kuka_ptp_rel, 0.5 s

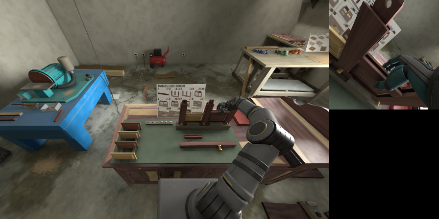R joints 52 51 34 73 -11 30 -28, 598 -240 200, 0 0 -100, 100 0 0, 34, tips 13 17 105, 19 63 106, 4 63 106. Torso joints 581. Base. Head 0 45. Camera 21 158 806, 71 0 -71, 0 -100 0

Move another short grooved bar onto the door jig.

PTP_REL {A1 -0.02, A2 -0.08, A3 -0.04, A4 0.28, A5 0.00, A6 -0.21, A7 0.07}
GRIP(4.3)
SET_thumb({thumb_x 1.0, thumb_y 15.6, thumb_z -3.7})
SET_index({index_x 0.2, index_y -9.3, index_z -2.4})
SET_middle({middle_x 0.3, middle_y -9.1, middle_z -3.8})
